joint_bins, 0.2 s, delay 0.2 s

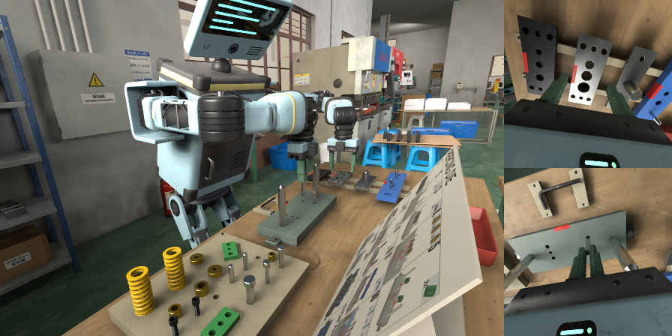R joints 108 11 -92 104 87 -89 88, 393 21 110, 1 0 -100, -9 100 0, 8. L joints 101 67 -92 121 82 -83 -30, 401 317 67, 0 0 -100, 100 10 0, 72. Torso joints 461. Base. Camera 784 -653 377, -64 71 -28, 75 66 -6

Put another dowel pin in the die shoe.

128 128 128 128 128 128 128 1 128 128 128 128 128 128 128 167 128 128 128 128
